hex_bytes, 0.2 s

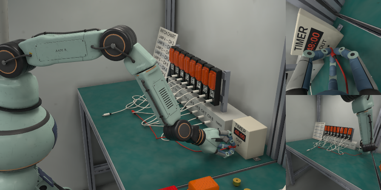R 312 648 990, 82 48 31, -45 88 -17, 7, tips 0 -15 144, 9 4 146, -10 4 145. Base. Camera 681, -1 40 92, 100 2 0

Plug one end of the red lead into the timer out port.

7F97EF816800800800DDC800800800800800800800800800800800800
